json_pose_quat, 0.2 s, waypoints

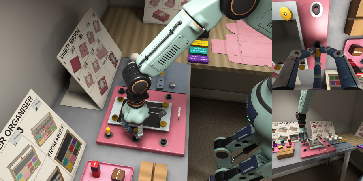R 506 229 74, 1 -1 -100, 53 85 0, 10, tips 0 -13 146, 12 7 146, -11 6 146. Base. Camera 407 822 841, 12 -72 -68, -99 -17 1
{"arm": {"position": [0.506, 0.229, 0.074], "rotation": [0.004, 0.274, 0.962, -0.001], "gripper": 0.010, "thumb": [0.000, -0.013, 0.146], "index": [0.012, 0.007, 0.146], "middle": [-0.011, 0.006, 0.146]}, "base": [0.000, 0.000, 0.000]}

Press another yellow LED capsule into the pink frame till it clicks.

{"arm": {"position": [0.507, 0.228, 0.071], "gripper": 0.000, "thumb": [0.000, -0.003, 0.141], "index": [-0.001, -0.001, 0.138], "middle": [0.001, -0.001, 0.139]}}
